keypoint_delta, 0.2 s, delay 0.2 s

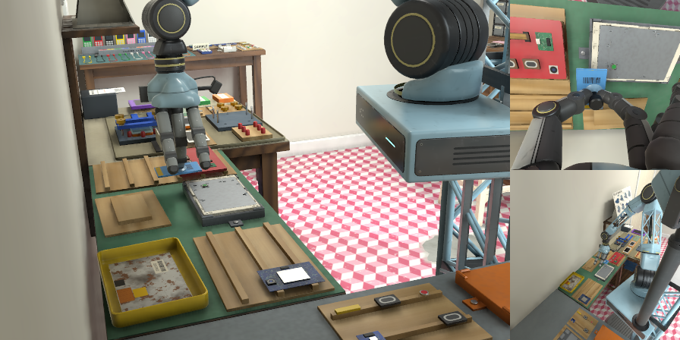R -172 363 1134, 1 100 -6, 30 -6 -95, 6, tips 0 -16 173, 30 126 155, 0 13 177, -30 125 157. Base. Camera 442, -1 33 94, 100 4 0

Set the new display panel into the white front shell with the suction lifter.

R574503445503501493499501504t500533481i500500500m500449462r500502498 B500500500
